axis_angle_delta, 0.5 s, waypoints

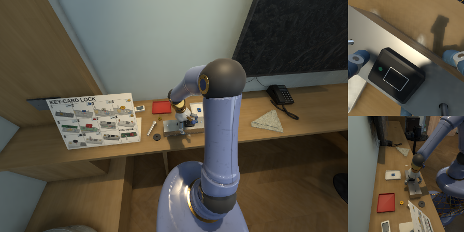R 454 8 63, 1 -29 -96, -1 96 -29, 109, tips 0 -63 147, 54 31 147, -54 31 147. Camera 15 142 701, 62 -8 -78, -12 -99 0

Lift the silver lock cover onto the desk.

position: 0.0 0.0 0.0; rotation: 0.47 -0.88 0.03 0.1; gripper: 9.6; thumb: 0.0 0.7 0.0; index: -0.7 -0.4 0.0; middle: 0.5 -0.4 0.0
